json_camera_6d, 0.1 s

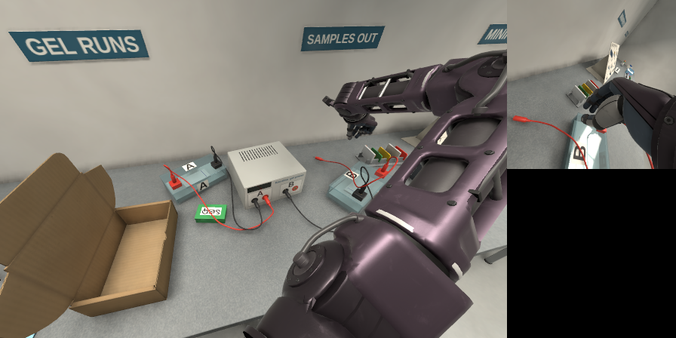R 338 -114 614, 10 61 79, 89 -41 21, 9, tips 12 28 104, 20 48 106, 5 50 105, -8 33 55, -18 33 50. Base. Head -50 40. Camera 502, 0 -76 -65
{"arm": {"position": [0.338, -0.114, 0.614], "rotation": [-0.451, -0.679, 0.580, 0.887, -0.414, 0.205], "gripper": 0.009, "thumb": [0.012, 0.028, 0.104], "index": [0.020, 0.048, 0.106], "middle": [0.005, 0.050, 0.105], "ring": [-0.008, 0.033, 0.055], "little": [-0.018, 0.033, 0.050]}, "base": [0.000, 0.000, 0.000], "head": [-0.876, 0.705]}

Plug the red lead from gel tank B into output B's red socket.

{"arm": {"position": [0.367, -0.109, 0.662], "rotation": [-0.453, -0.605, 0.654, 0.891, -0.332, 0.310], "gripper": 0.000, "thumb": [0.012, 0.032, 0.104], "index": [0.020, 0.042, 0.105], "middle": [0.005, 0.045, 0.105], "ring": [-0.008, 0.034, 0.055], "little": [-0.018, 0.033, 0.050]}, "base": [0.000, 0.000, 0.000], "head": [-0.876, 0.705]}
